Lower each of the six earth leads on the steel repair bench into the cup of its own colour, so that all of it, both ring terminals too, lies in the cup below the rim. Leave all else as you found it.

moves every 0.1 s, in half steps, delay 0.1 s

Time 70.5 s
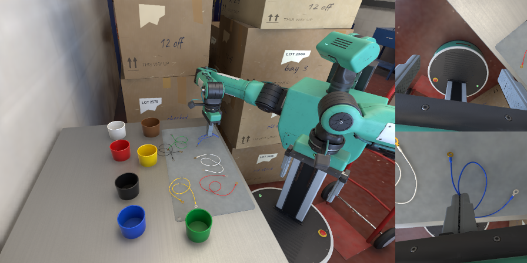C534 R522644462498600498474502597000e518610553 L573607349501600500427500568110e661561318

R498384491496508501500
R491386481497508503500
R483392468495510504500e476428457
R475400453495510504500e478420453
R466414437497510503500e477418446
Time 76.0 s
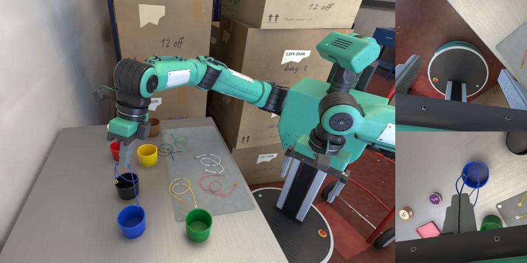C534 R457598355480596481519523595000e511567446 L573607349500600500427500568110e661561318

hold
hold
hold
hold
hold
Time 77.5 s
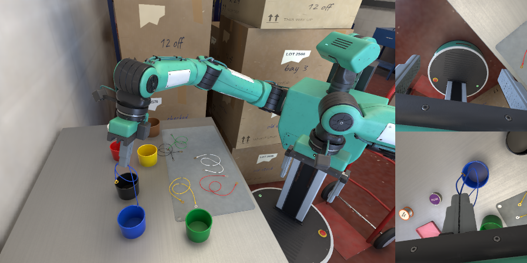C534 R457598355480596481519523595000e511567446 L573607349500600500427500568110e661561318

hold
hold
hold
hold
hold
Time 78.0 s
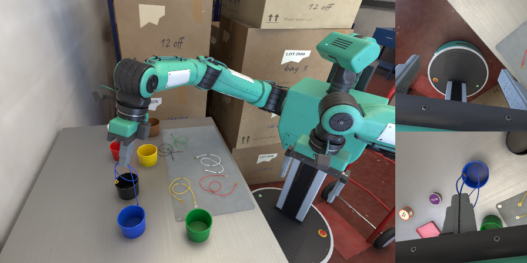C534 R457598355480596481519523595000e511567446 L573607349500600500427500568110e661561318

hold
hold
hold
hold
hold
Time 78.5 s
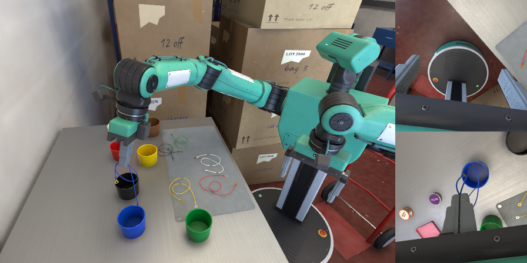C534 R457598355480596481519523595000e511567446 L573607349500600500427500568110e661561318

hold
hold
hold
hold
hold
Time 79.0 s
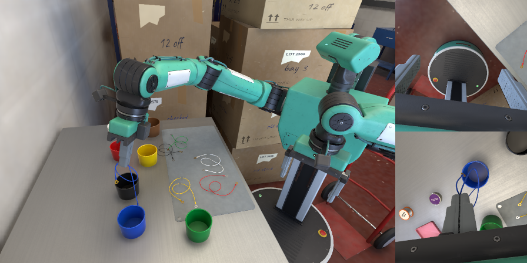C534 R457598355480596481519523595000e511567446 L573607349500600500427500568110e661561318

hold
hold
hold
hold
hold
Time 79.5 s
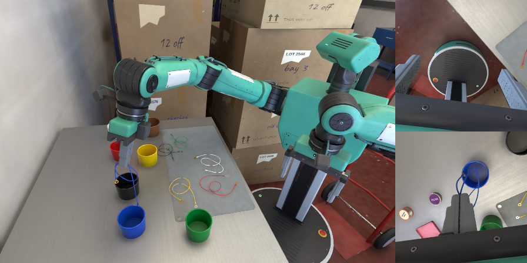C534 R457598355480596481519523595000e511567446 L573607349500600500427500568110e661561318

hold
hold
hold
hold
hold
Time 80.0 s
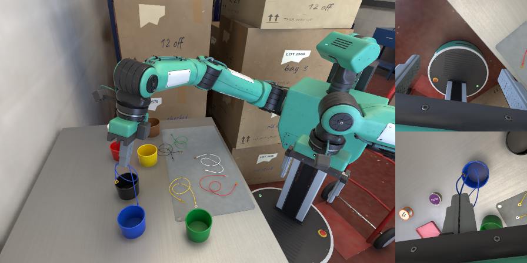C534 R457598355480596481519523595000e511567446 L573607349500600500427500568110e661561318

hold
hold
hold
hold
hold
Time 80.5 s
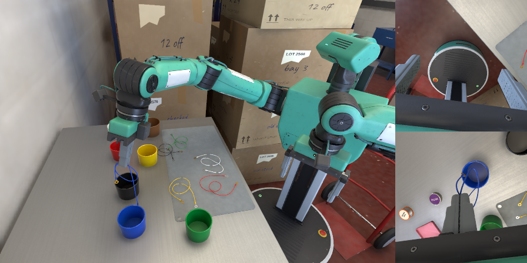C534 R457598355480596481519523595000e511567446 L573607349500600500427500568110e661561318

hold
hold
hold
hold
hold
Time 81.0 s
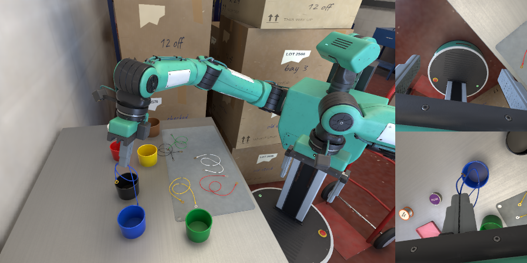C534 R457598355480596481519523595000e511567446 L573607349500600500427500568110e661561318

hold
hold
hold
hold
hold
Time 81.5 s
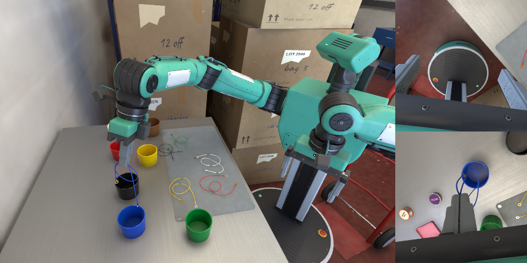C534 R457598355480596481519523595000e511567446 L573607349500600500427500568110e661561318

hold
hold
hold
hold
hold
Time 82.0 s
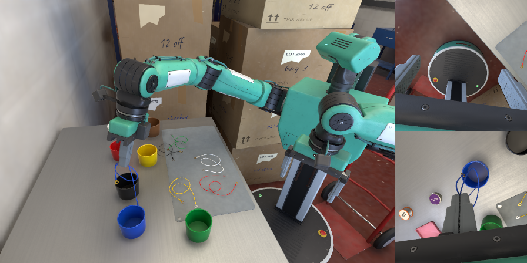C534 R457598355480596481519523595000e511567446 L573607349500600500427500568110e661561318

hold
hold
hold
hold
hold
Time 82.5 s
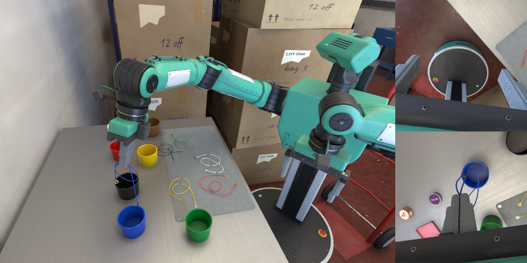C534 R457598355480596481519523595000e511567446 L573607349500600500427500568110e661561318

hold
hold
hold
hold
hold
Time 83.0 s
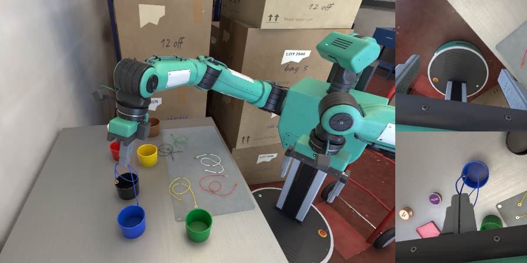C534 R457598355480596481519523595000e511567446 L573607349500600500427500568110e661561318

hold
hold
hold
hold
hold
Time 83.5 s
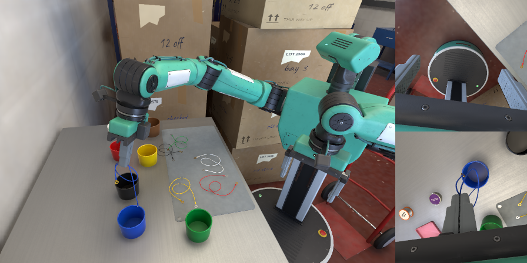C534 R457598355480596481519523595000e511567446 L573607349500600500427500568110e661561318

hold
hold
hold
hold
hold
